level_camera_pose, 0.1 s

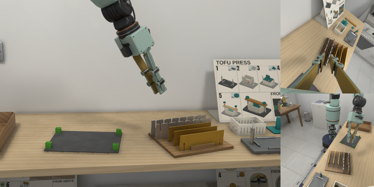R 77 344 1369, 47 88 10, 56 -21 -80, 22. Base. Camera 553, 1 26 97, 100 -2 0
R519586592547588510556479420022 B500500500

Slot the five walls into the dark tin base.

R524593596546588515547490412022
